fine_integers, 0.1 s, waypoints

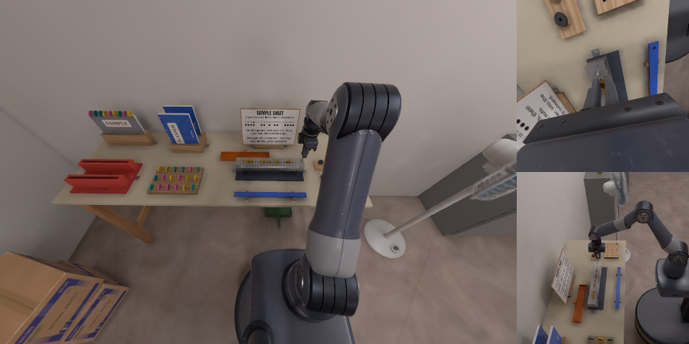R 573 -60 146, 0 0 -100, -100 1 0, 10. Base. Head 0 52. Camera 17 153 723, 62 0 -79, 0 -100 0
57261,-6029,14596,22083,-22313,15,1021,0,0,0,-9,9073

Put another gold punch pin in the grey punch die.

58342,-2667,12900,22028,-22338,-75,21,14,51,-6,-31,9068
